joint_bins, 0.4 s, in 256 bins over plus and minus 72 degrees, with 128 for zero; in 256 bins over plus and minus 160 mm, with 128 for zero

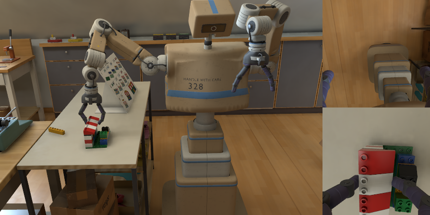R joints 18 129 -35 123 -57 19 19, 204 -560 82, 0 -7 -100, -7 100 -7, 42, tips 0 -29 145, 0 29 146. L joints 155 -1 -129 77 -73 68 -114, 388 129 293, 0 0 -100, 0 -100 0, 126, tips 0 75 146, 0 -74 147. Torso joints 373. Base. Camera 1483 -204 666, -93 -2 -38, -1 100 -3

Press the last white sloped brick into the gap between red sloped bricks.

130 132 129 126 126 134 125 107 128 118 130 128 140 130 128 128 128 128 128 128 128 255 128 128 128 128 128 128 128 128 128 128
